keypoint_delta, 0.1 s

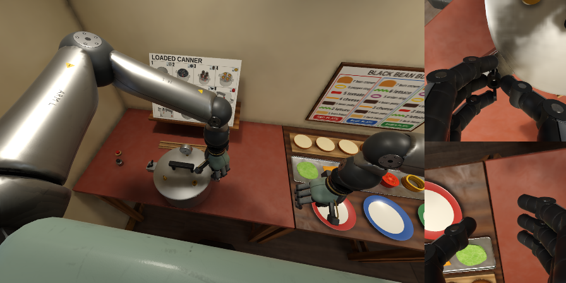R 339 581 174, 0 100 1, -98 -1 22, 45, tips 0 -30 145, 23 32 147, 0 32 147, -23 33 147. L 14 596 301, 1 100 -2, -66 2 75, 12, tips 0 14 144, 23 -6 146, 0 -15 146, -23 -5 146. Base. Camera 1589, 0 80 60, 100 0 0

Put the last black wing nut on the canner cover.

R500500500504500499495500501t500500500i500500500m500500499r500501500 L500505500508499491493500509t500490496i500504498m500509497r500503498 B500500500
